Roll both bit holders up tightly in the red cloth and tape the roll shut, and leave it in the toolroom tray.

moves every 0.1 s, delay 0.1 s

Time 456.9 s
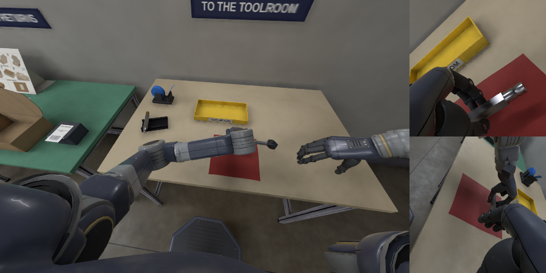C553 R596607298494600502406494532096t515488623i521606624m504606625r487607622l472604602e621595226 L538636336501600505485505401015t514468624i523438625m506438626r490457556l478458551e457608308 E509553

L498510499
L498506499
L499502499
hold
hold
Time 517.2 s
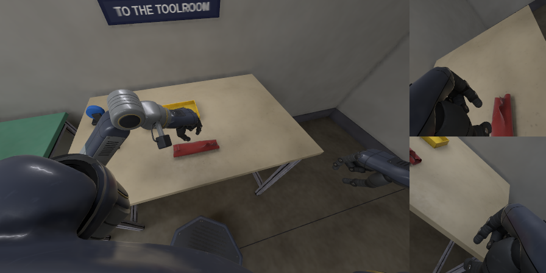C553 R606599283495598517473483595013t515527624i515567625m507544574r490540566l479539560e610598188 L496599325515598510416518448013t515473624i515434626m506456574r490460566l479461560e409605299 E521552

E587497
E556498
hold
hold
hold
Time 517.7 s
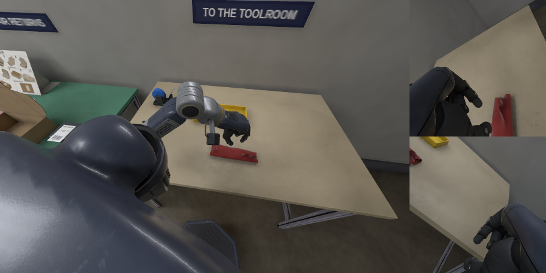C552 R618600242501598517509483598013t515527624i515567625m507544574r490540566l479539560e588598152 L530600321517598504403518481013t515473624i515434626m506456574r490460566l479461560e439605327 E542552

hold
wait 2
L492498509502490498500t500499500i500501500
L486497519505480496500
L484497523506477495500
L484497523506477496500
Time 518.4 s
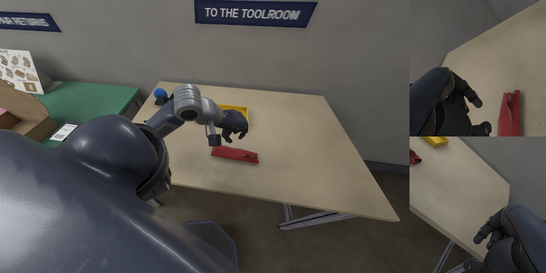C552 R618600241501598517509483598013t515527624i515567625m507544574r490540566l479539560e587598151 L528599325519598510407521469012t515472624i515434626m506456574r490460566l479461560e437607324 E542552

L484496523506477496500
L485496522506477496500
L485497522506477496500e498503496
L485497523506477496500
L485497523506477496500
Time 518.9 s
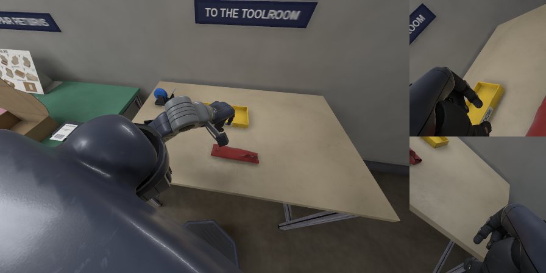C552 R618600241501598517509483598013t515527624i515567625m507544574r490540566l479539560e587598151 L520597339519594528431533435012t515472624i515434626m506456574r490460566l479461560e435610320 E542552

L485497522506477496500
L485496523506477496500
L485496523506477496500
L485497523506477496500e509498508
L486497523506477496500e509498510
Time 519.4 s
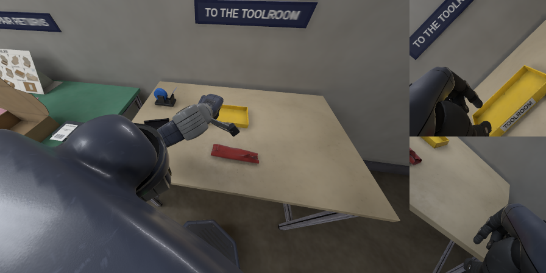C552 R618600241501598517509483598013t515527624i515567625m507544574r490540566l479539560e587598151 L512595352510589545467545417012t515472624i515434626m506457574r490460566l479461560e439612320 E542552

L486497523506477496500e512497510
L486497523506477496500e513497510
L486496524506477496500e513497511
L486496525506477496500e517502507
L485497526506477496500e521509500
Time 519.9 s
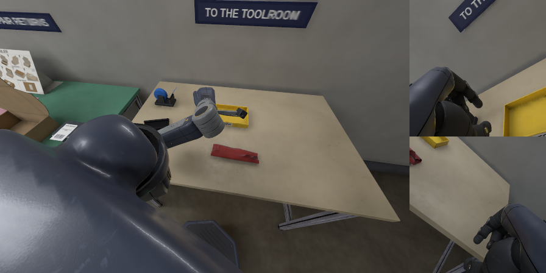C552 R618600241501598517509483598013t515527624i515567625m507544574r490540566l479539560e587598151 L504594366495583555508555417012t515472624i515434626m506457574r490460566l479461560e445611326 E542552

L484498527506477495500e523513496
L483499529506477496500e523512496
L481499531506477496500e523509497
L480500533506477496500e523506499
L480500534506477496500e524503502
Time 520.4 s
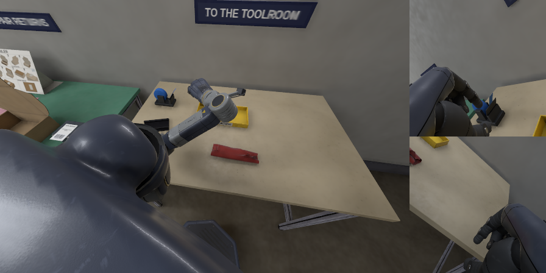C552 R618600241501598517509483598013t515527624i515567625m507544574r490540566l479539560e587598151 L495593382477578558546561436012t515472624i515434626m506457574r490460566l479461560e457616325 E542552

L480500535507477496500e525499505
L480500535507477496500e526495508
L480500535506477496500e527490511
L480499535506477495500e529485514
L479499535506478495500e529481515
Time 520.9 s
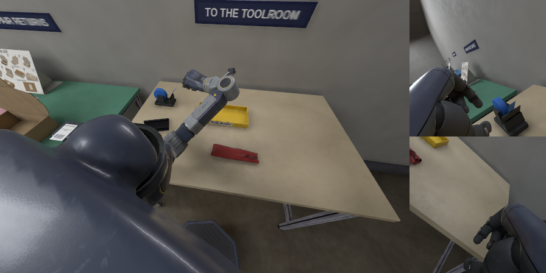C552 R618600241501598517509483598013t515527624i515567625m507544574r490540566l479539560e587598151 L483593401458575551573561469012t515472624i515434626m506457574r490460566l479461560e471614328 E542552

L480501534506480496500e525476517
L480506530505483497500
L479511526504487497500
L478517522503493498500
L480520517501497499500
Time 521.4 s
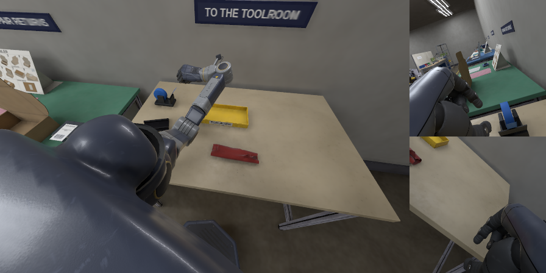C552 R618600241501598517509483598013t515527624i515567625m507544574r490540566l479539560e587598151 L471597419447574541582557504012t515472624i515434626m506457574r490460566l479461560e482602337 E542552

L487514509
hold
hold
hold
hold
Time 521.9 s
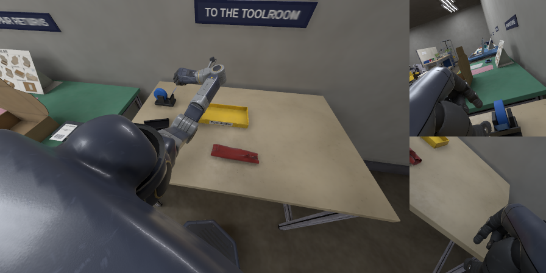C552 R618600241501598517509483598013t515527624i515567625m507544574r490540566l479539560e587598151 L467602423446574540582557505012t515472624i515434626m506457574r490460566l479461560e481601337 E542552

L497509501500503500500
L494517503500505500500
L492519505500504500500
L491517506501502500500
L490516507
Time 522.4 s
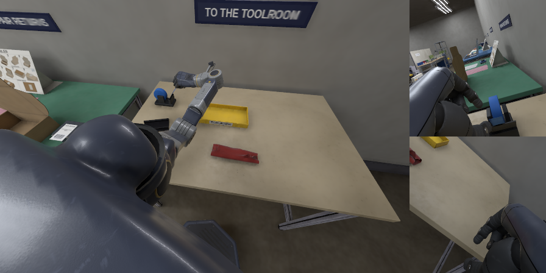C552 R618600241501598517509483598013t515527624i515567625m507544574r490540566l479539560e587598151 L465608424448574543582557501012t515472624i515434626m506457574r490460566l479461560e479605335 E542552

L490513507
L491510506
L493508504
L496505502
hold
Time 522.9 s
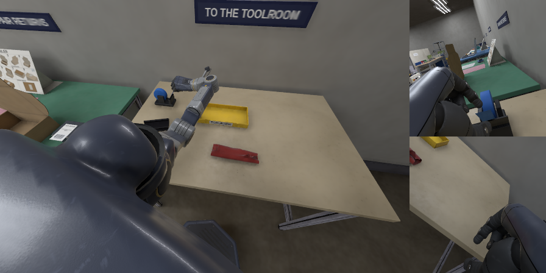C552 R618600241501598517509483598013t515527624i515567625m507544574r490540566l479539560e587598151 L461615428448574543582557501012t515472624i515434626m506457574r490460566l479461560e478605335 E542552

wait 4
L500499499
hold
hold
hold
Lt500495500i501506500
hold
Li500507500
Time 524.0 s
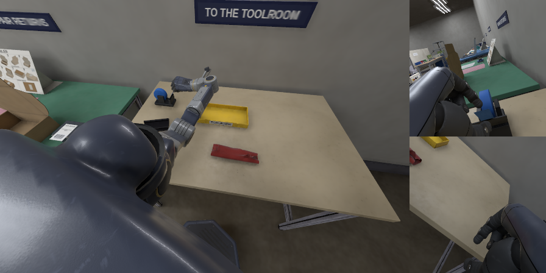C552 R618600241501598517509483598013t515527624i515567625m507544574r490540566l479539560e587598151 L461615428448574543582557501008t515470624i516437626m506457574r490460566l479461560e478605335 E542552

Lt500496500i500507500
Lt500496500i501507500
Lt500496500i501507499
Lt500496500
Lt500496500
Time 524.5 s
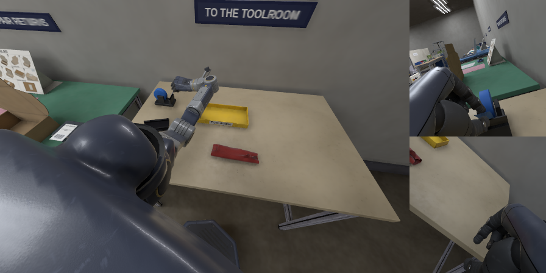C552 R618600241501598517509483598013t515527624i515567625m507544574r490540566l479539560e587598151 L461615428448574543582557501000t515464624i517447626m506457574r490460566l479461560e478605335 E542552

Lt500496500i501504499
Lt500495500
Lt500494500
Lt499493499
Lt500494499i500502499
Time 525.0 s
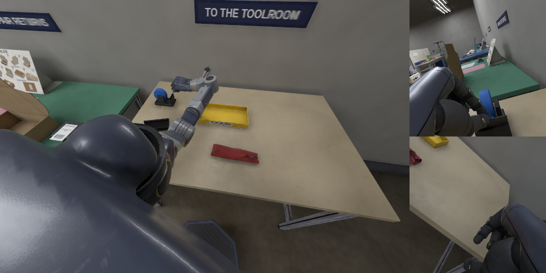C552 R618600241501598517509483598013t515527624i515567625m507544574r490540566l479539560e587598151 L461615428448574543582557501000t515461625i517447626m506457574r490460566l479461560e478605335 E542552

Lt500496499i500504499m500500499r500500499
L499499499499500498500l500500499
L496498500498500491500m500500498
L492496500498500485500r500500499
L491494500498500482500
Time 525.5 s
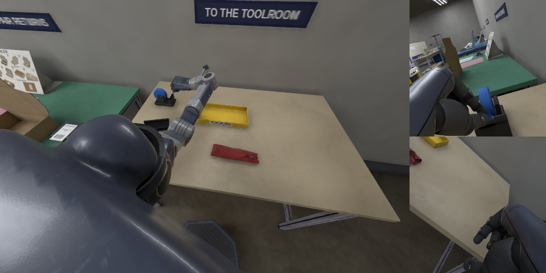C552 R618600241501598517509483598013t515527624i515567625m507544574r490540566l479539560e587598151 L460615428455579542587549500000t515460626i516447626m506456573r490460565l478461559e478604335 E542552

L491494500497500482500
L491495501497501482500
L491496501497500482500
L490497501497500482500l501500499
L490498500497500482500
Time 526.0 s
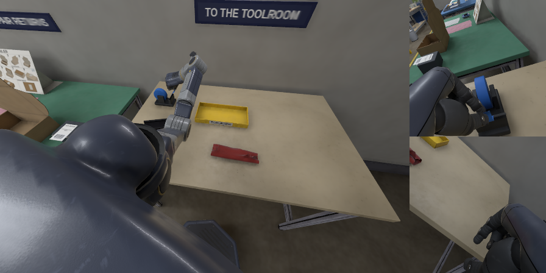C552 R618600241501598517509483598013t515527624i515567625m507544574r490540566l479539560e587598151 L456613429488592537599514498000t515460626i516447626m506457572r490460565l478461558e475600338 E542552

L490499500497500481500
L490500501497500482500
L490500501497500483500
L492499500497500485500
L495498499498500491500
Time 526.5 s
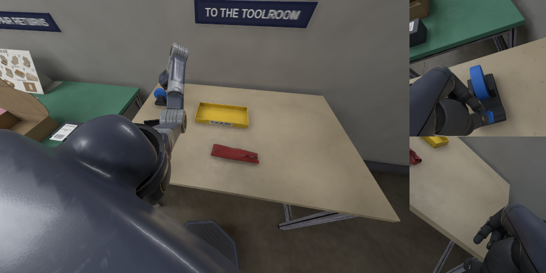C552 R618600241501598517509483598013t515527624i515567625m507544574r490540566l479539560e587598151 L453613430516593532599483498000t515460626i516447626m506457572r490460565l479461558e472595341 E542552

L497497499
L499497499501500501500
L499497499501500503500
L500497499501500504500
L500497499501500504500
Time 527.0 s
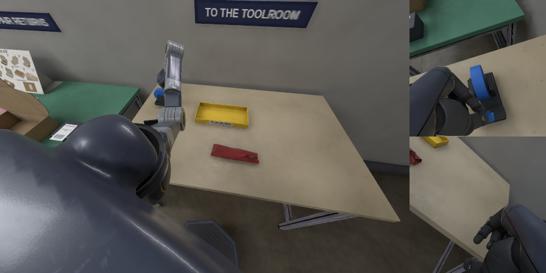C552 R618600241501598517509483598013t515527624i515567625m507544574r490540566l479539560e587598151 L452612430518593532598482498000t515460626i516447626m506457572r490460565l479461558e471594342 E542552

L499497499501500503500
L499496499500500503500
L500496499500500503500
L500496499501500503500
L499496499
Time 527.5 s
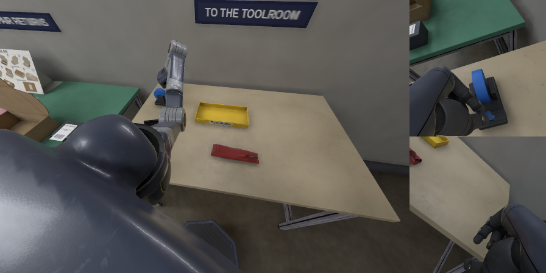C552 R618600241501598517509483598013t515527624i515567625m507544574r490540566l479539560e587598151 L452611430513594532599487498000t515460626i516447626m506457572r490460565l479461558e472594342 E542552

L499495499501500502500
L499495499
L500496499500500501500
L500496499500500501500
L500496498
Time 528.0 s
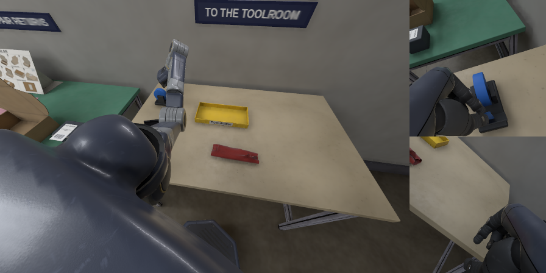C552 R618600241501598517509483598013t515527624i515567625m507544574r490540566l479539560e587598151 L452609430510594533599490498000t515460626i516447626m506457572r490460565l479461558e472594342 E542552

L501496498501500501500
L501496498501500502500
L502495499500500502500
L502494499
L502495498500500501500
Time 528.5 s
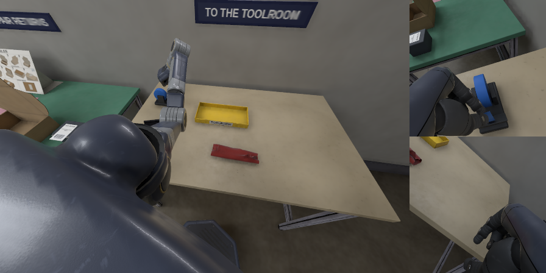C552 R618600241501598517509483598013t515527624i515567625m507544574r490540566l479539560e587598151 L453607430508594533600493498000t515460626i516447626m506457572r490460565l479461558e472593342 E542552

L502495498500500502500
L503494498501500502500
L504492498501500503500
L505490498501500504500
L506487498501500506500
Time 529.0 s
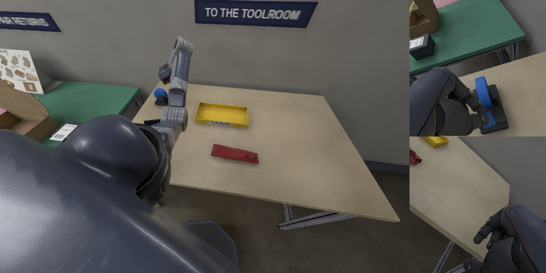C552 R618600241501598517509483598013t515527624i515567625m507544574r490540566l479539560e587598151 L454604430503594534600497498000t515460626i516447626m506457572r490460565l479461558e473593342 E542552

L507483497502500511500
L509478497502500514500
L510476497502500516500
L508477498503500515500
L505487498502500509500
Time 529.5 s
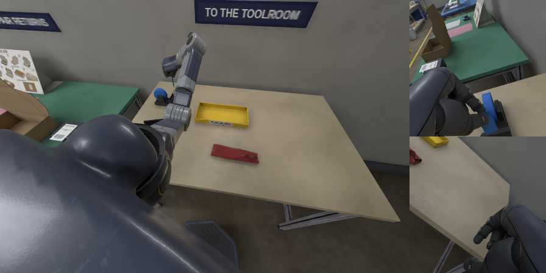C552 R618600241501598517509483598013t515527624i515567625m507544574r490540566l479539560e587598151 L458594429482591538598521498000t515460626i516447626m506457572r490460565l479461558e476592343 E542552

hold
L499500499
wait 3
L499499499
hold
hold
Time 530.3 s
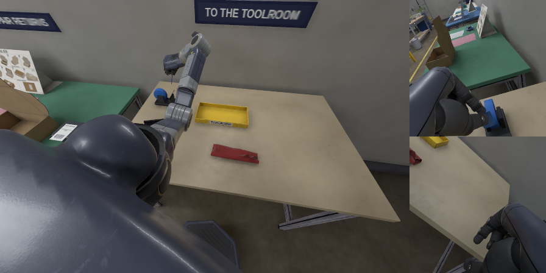C552 R618600241501598517509483598013t515527624i515567625m507544574r490540566l479539560e587598151 L459592429477589539597526498000t515460626i516447626m506457572r490460565l479461558e477592343 E542552

hold
L509501486502508501500
L520502471504517503500e491542478
L524502464505520504500
L525501464505520503500
L525502464505520503500
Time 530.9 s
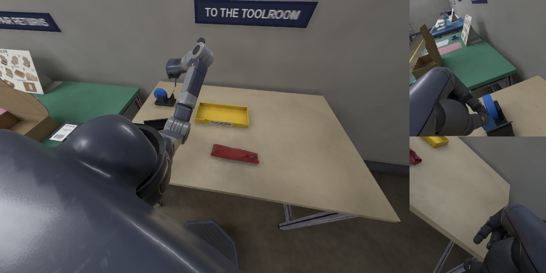C552 R618600241501598517509483598013t515527624i515567625m507544574r490540566l479539560e587598151 L466592419482586547594530481000t515460626i516447626m506457572r490460565l479461558e474606335 E542552

L525503465505521504500
L524503465504521504500
L524502465504521503500
L524502465505521503500e492522468
L524502465505520503500e491520467
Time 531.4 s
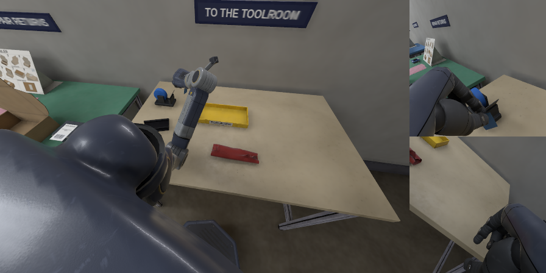C552 R618600241501598517509483598013t515527624i515567625m507544574r490540566l479539560e587598151 L482593399500580560575539447000t515460626i516447626m506457572r490460565l479461558e470625314 E542552

L523503466505520503500
L523503468505520503500
L514501479503513502500
hold
L500500500
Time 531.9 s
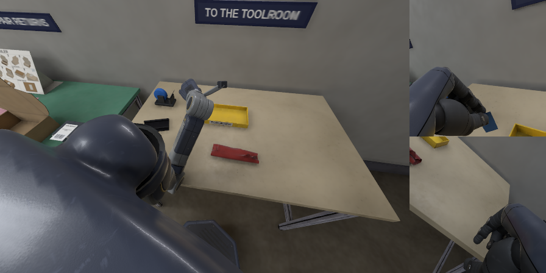C552 R618600241501598517509483598013t515527624i515567625m507544574r490540566l479539560e587598152 L493594385514576564554548431000t515460626i516447626m506457572r490460565l479461558e468632300 E542552

hold
hold
hold
L498499499
hold
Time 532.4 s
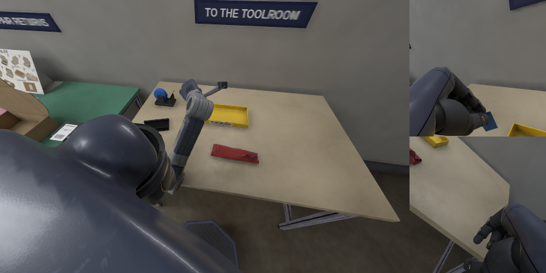C552 R618600241501598517509483598013t515527624i515567625m507544574r490540566l479539560e587598151 L493594384515576563554547430000t515460626i516447626m506457572r490460565l479461558e468632300 E542552

L498500500
hold
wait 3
L501500499 B500500501
L503500500500501500500 B500500503
L504499500 B500500505
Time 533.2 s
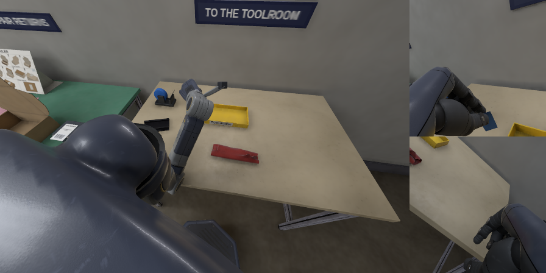C552 R618600241501598517509482598013t515527624i515567625m507544574r490540566l479539560e587598151 L493594384515576563554547430000t515460626i516447626m506457572r490460565l479461558e468632300 E542552

L506499500500501500500 B500500506
L508500499500502500500 B500500508
L509500499500502500500 B500500509
L510500500500502500500 B500500511
L512500500500503500500 B500500512
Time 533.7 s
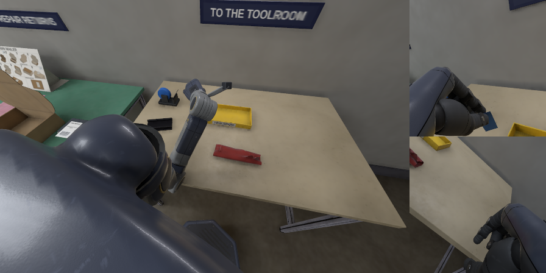C552 R618600241501598517509483598013t515527624i515567625m507544574r490540566l479539560e587598151 L499594385517576563551548429000t515460626i516447626m506457572r490460565l479461558e469631301 E542552

L514500499500503499500 B500500514
L515499499500503499500 B500500515
L516499499500503500500 B500500516
L518500498500504500500 B500500517
L519500498500504500500 B500500518
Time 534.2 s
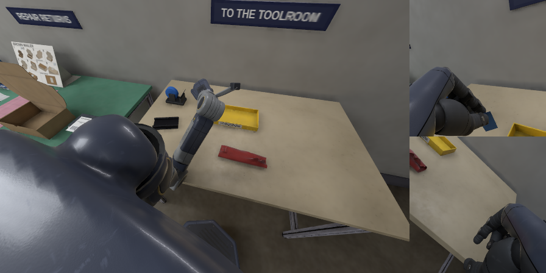C552 R618600241501598517509483598013t515527624i515567625m507544574r490540566l479539560e587598151 L508594384521576561547547425000t515460626i516447626m506457572r490460565l479461558e471631304 E542552

L520499498500504500500 B500500519
L521499497500504500500 B500500521
L522500497500504500500 B500500522
L523500496500505500500e504496509 B500500522
L523499496500505500500 B500500522
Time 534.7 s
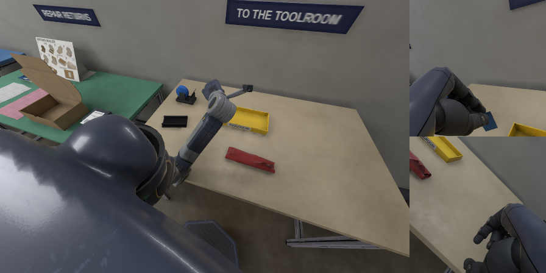C552 R618600241501598517509483598013t515527624i515567625m507544574r490540566l479539560e586598151 L519594383525576560541548422000t515460626i516447626m506457572r490460565l479461558e474629307 E542552

L523499495500504499500 B500500523
L524499495500505499500 B500500524
L525500494500505500500 B500500524
L525500494500505500500 B500500524
L524500493500505500500 B500500524
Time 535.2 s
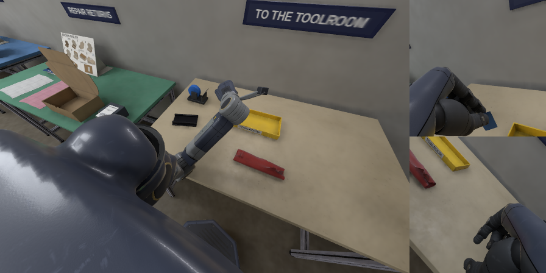C552 R618600241501598517509483598013t515527624i515567625m507544574r490540566l479539560e586598150 L534594380530576557534547419000t515460626i516447626m506457572r490460565l479461558e478627310 E542552

L524499493500505500500 B500500524
L524499492500505500500 B500500524
L524499492500505499500 B500500524
L523500492500505499500 B500500524
L523500491500505500500e507495506 B500500524
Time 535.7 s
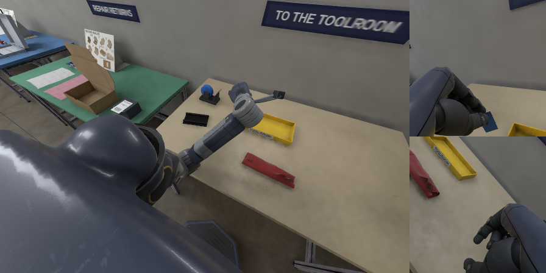C552 R618600241501598517509483598013t515527624i515567625m507544574r490540566l479539560e586598150 L548594376536576554527547416000t515460626i516447626m506457572r490460565l479461558e483625313 E542552

L522500491500505500500 B500500523
L521499491500505500500 B500500522
L520499491500504500500 B500500521
L519499491500504500500 B501500520
L518499491500504499500 B501500520
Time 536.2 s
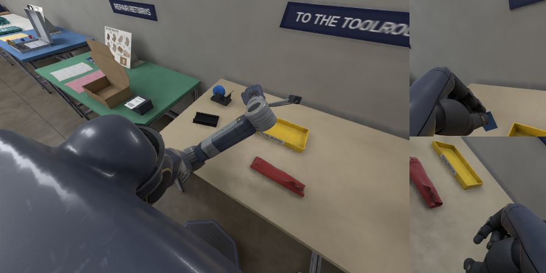C552 R618600241501598517509483598013t515527624i515567625m507544574r490540566l479539560e587598151 L561594370540576551519547414000t515460626i516447626m506457572r490460565l479461558e488622315 E542552

L517500491500504499500 B500500519
L515500492500504500500 B499500518
L514499492500503500500 B500500516
L513499492500503500500 B500500515
L512500493500503500500 B500500514
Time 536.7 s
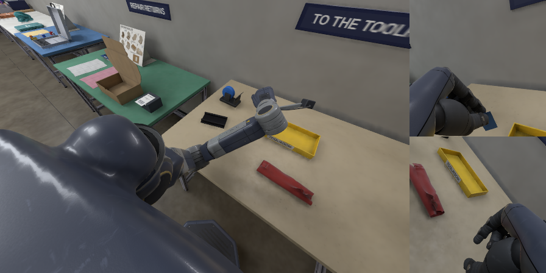C552 R618600241501598517509482598013t515527624i515567625m507544574r490540566l479539560e587598151 L570594366543576548514547413000t515460626i516447626m506457572r490460565l479461558e492621316 E542552

L510500493500503500500 B500500513
L509499494e503496503 B500500511
L507499495500502499500e503496503 B500500509
L505499496 B500500508
L504499496500501500500 B500500506
